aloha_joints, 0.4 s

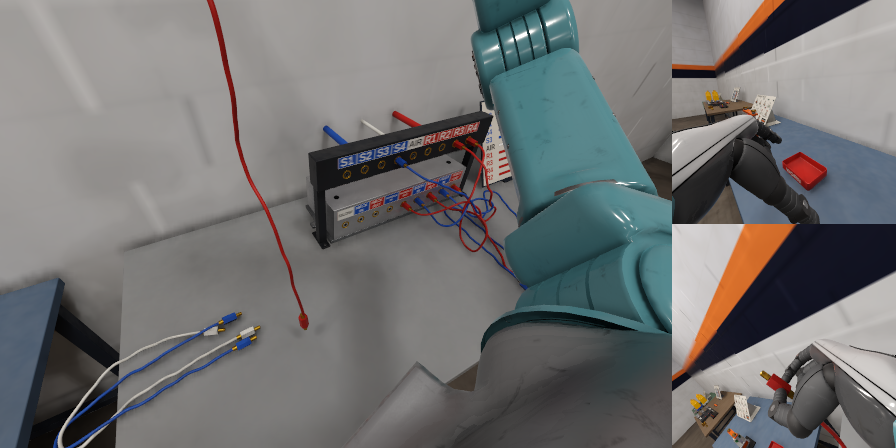R joints 113 50 -45 91 104 -67 89, 441 -157 1589, 4 98 -21, 100 -4 1, 4, tips 18 34 106, 19 60 108, 6 45 63. L joints -36 42 38 134 19 -48 86, 394 475 1064, 68 -21 -70, -52 -82 -25, 72, tips 15 12 123, 16 -106 124, 6 -44 74. Torso joints 387. Base. Head -42 42. Camera 106 -56 1450, 55 -50 -67, -67 -74 0
[-0.633, 0.740, 0.659, 2.341, 0.334, -0.840, 1.503, 0.75, 0.015, 0.012, 0.123, 0.016, -0.106, 0.124, 0.006, -0.044, 0.074, 1.979, 0.867, -0.790, 1.594, 1.810, -1.170, 1.550, 0.04, 0.018, 0.034, 0.106, 0.019, 0.060, 0.108, 0.006, 0.045, 0.063, 0.387, 0.000, 0.000, 0.000, -0.733, 0.735]

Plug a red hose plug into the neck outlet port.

[-0.634, 0.739, 0.660, 2.340, 0.335, -0.838, 1.503, 0.75, 0.015, 0.012, 0.123, 0.016, -0.106, 0.124, 0.006, -0.044, 0.074, 1.980, 0.866, -0.790, 1.593, 1.810, -1.171, 1.549, 0.00, 0.019, 0.056, 0.091, 0.023, 0.037, 0.090, 0.006, 0.044, 0.064, 0.387, 0.000, 0.000, 0.002, -0.732, 0.734]
